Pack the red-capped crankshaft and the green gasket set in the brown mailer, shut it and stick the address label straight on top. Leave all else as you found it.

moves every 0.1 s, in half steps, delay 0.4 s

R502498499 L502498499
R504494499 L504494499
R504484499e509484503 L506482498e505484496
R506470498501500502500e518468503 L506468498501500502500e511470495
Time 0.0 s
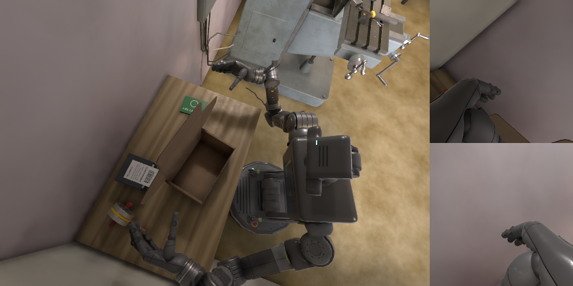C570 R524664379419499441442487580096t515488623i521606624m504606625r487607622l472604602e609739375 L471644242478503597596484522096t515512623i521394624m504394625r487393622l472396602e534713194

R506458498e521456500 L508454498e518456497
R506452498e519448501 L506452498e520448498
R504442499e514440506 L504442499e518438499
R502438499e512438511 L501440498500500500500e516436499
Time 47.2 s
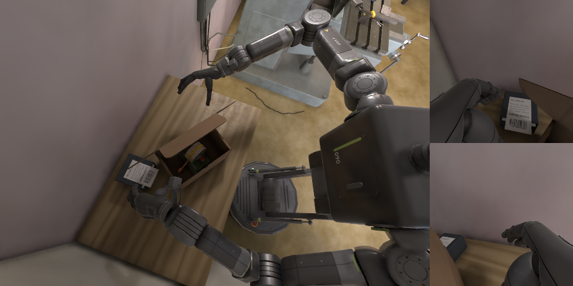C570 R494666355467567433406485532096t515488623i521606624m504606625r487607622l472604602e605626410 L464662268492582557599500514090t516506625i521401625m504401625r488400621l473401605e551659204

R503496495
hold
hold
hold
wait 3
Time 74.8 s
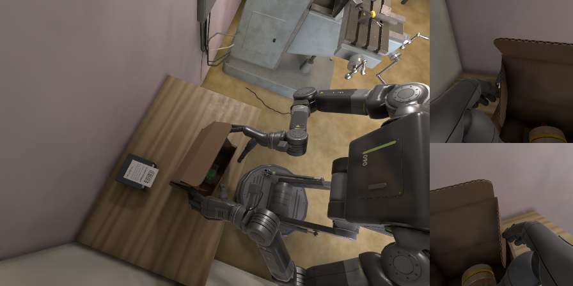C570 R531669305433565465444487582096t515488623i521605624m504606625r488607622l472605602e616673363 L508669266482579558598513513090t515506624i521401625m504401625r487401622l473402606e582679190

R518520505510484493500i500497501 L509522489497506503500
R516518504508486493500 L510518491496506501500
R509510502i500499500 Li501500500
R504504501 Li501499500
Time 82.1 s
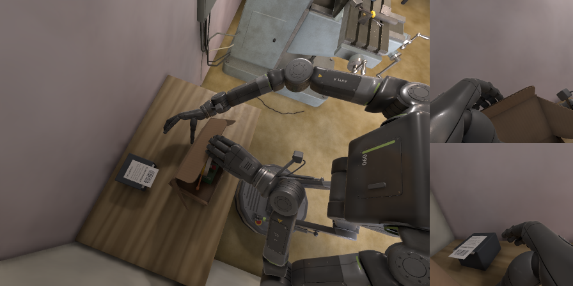C570 R480688321463548421408473527096t514489623i521606624m504606625r488607622l472605602e589638364 L520641294461578550570560461073t515497624i521409625m504409625r487409622l472408608e563668199

Rt499502501 Lm500504500r500504500
Lm500505500
L502500499
Lm500505500r501504501
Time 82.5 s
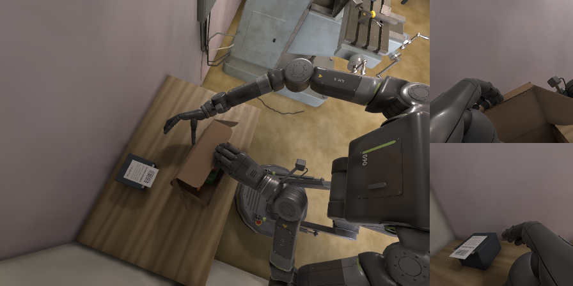C570 R481687321463548420408473527096t516485622i521606624m504606625r488607622l472605602e589638364 L525648291461578550570560461074t515497624i521409625m504407625r487407621l472408608e570672194

R503484497 L502502499m500505500
R503462491501500498500 L502504499500502500500m500506500
R504442486503498495500 L500506500502502499500
R506430484502498493500 L500508500502504499500r500503500
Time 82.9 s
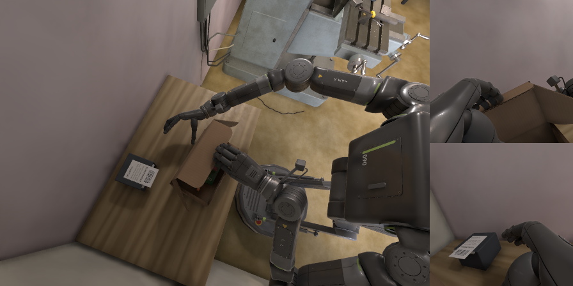C570 R481688321463548421407473527096t515488623i521606624m504606625r488607622l472605602e589638364 L525648291461578550570560461073t515497624i521409625m504408625r487408621l472408608e570672194

R507430483502498493500 L500510500
R507434483503498495500 L500512500501502502500
R508444485503496495500 L501512502503502503500
R509456487 L501514502503502503500
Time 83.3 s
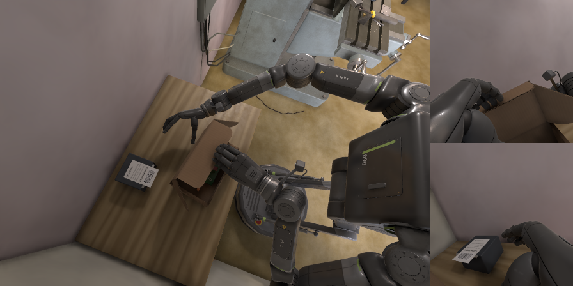C570 R481682320464549421407474526096t515488623i521606624m504606625r488607622l472605602e589634367 L525649291461577551570560461073t515497624i521409625m504409625r488409622l472408608e571673193

R509464489501498498500 L499518502503500503500m499504501r500501500
R511470488 L499522502501500504500
R508474491501500498500 L497524503504500505500r499500500
R505486494499500498500 L495528504505500509500r500499500
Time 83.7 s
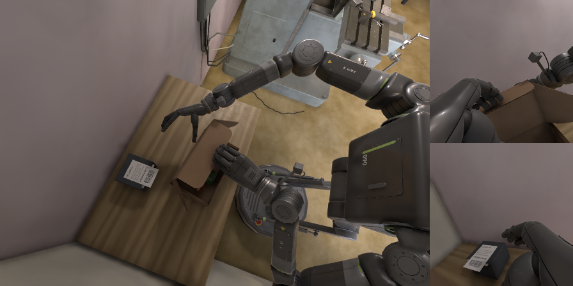C570 R482669316467552421406478524096t515488623i521606624m504606625r488607622l472605602e589623371 L525651291461576552568562461072t515497624i521409625m504410625r488410622l472408608e573673191

L491532505505500509500m500503500r500498500
L490534507505500511500
L488532508507500510500
L488532508507500510500m501502499
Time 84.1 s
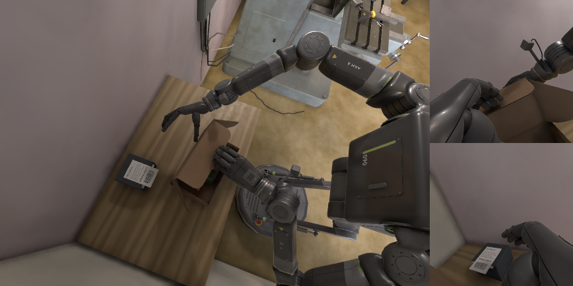C570 R483663314469553421405479524096t515489623i521606624m504606625r488607622l472605602e590617373 L524654291458573554565566462072t515497624i521409625m503411626r488411622l472408608e577676189

L486528508507500510500
L486526508507500510500
Rt501498499 L486522508505500509500m500501500
L488518508504500507500m500498500
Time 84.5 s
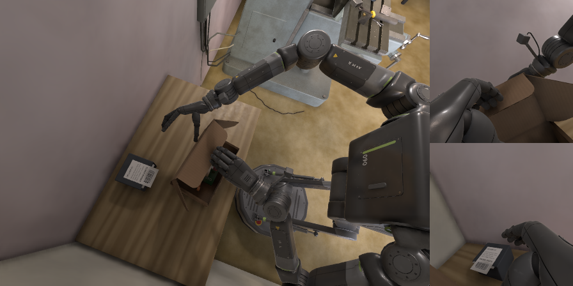C570 R483663314469553421405480524096t515489623i521606624m504606625r488607622l472605602e589617372 L522660292453567558560572465072t515497624i521409625m503411626r488409622l472408608e584680189

L488516508504500507500m500497500
L488514508504500507500r499502500
Rt501499499 L490512507r499503500
Rt501501500
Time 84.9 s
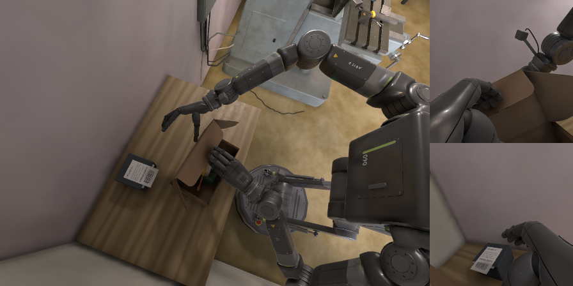C570 R484663314469553421405480523096t515489623i521606624m504606625r488607622l472605602e589617372 L520665294448560561554578469071t515497624i521409625m504413625r488408622l472408608e590684191

Rt501502501 L496504501
R502496499t501504501 Lr500503500
Rt500502501 L498500501r500503501
Rt500499500 Lr500503501
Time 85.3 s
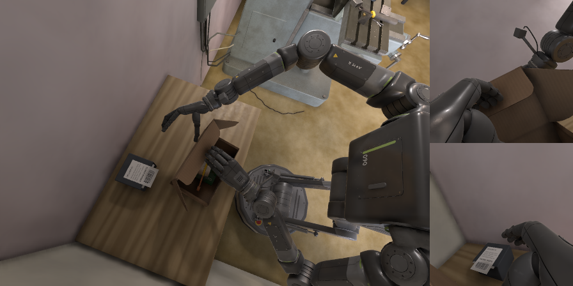C570 R484663314469553421405480523096t515489623i521606624m504606625r488607622l472605602e589617372 L517667295445556562550582471072t515497624i521409625m504410625r487407621l472408608e593686193

Rt499496500 Lr500503501
Rt499495499
Rt499494498
L502494499e493496496
